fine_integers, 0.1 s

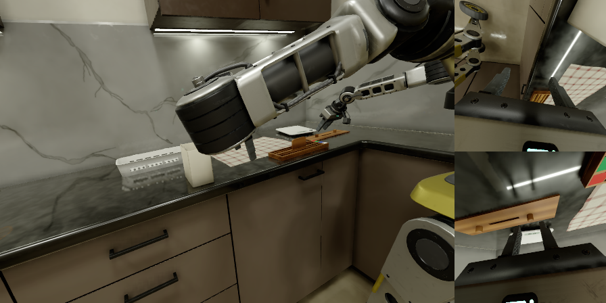R 684 -140 908, 63 16 -76, -24 97 1, 37. L 344 376 959, 24 -25 -94, 95 24 18, 79. Camera -257 542 1139, 95 -18 -27, -21 -97 -11
68368,-13985,90775,-2871,24271,1122,3701,34408,37561,95913,17406,21795,-730,7937

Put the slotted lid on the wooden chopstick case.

68408,-14015,90781,-2864,24274,1120,3701,34439,37629,95887,17431,21848,-714,7937
